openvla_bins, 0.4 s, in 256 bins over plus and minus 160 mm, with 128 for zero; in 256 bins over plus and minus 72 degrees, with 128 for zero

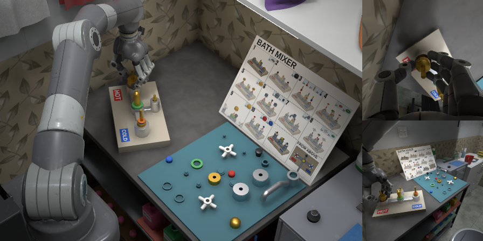R -168 -148 1911, 0 70 71, 91 30 -29, 34, tips 0 -28 176, 30 20 176, 0 29 178, -30 20 176. Base. Camera 1343, 0 -71 -71

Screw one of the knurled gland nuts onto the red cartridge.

129 127 129 129 178 180 31 128 128 128 128 128 128 128 128 128 128 128 128 128 128 128
